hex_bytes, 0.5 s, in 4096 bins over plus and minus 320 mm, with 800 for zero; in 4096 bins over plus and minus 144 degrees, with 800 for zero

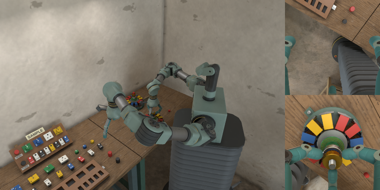R 59 1049 1328, 0 100 0, 39 0 92, 39, tips 0 -28 132, 23 14 132, -23 14 132. L -152 779 872, 0 100 0, -29 0 96, 142, tips 0 82 147, 71 -41 147, -71 -41 147. Base. Camera 1159, -1 55 84, 100 2 0

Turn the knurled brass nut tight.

8007FC7FB800800529CD380080A8017D87EB8018287E4801800800800800800800000800800800800800800800800800800800800
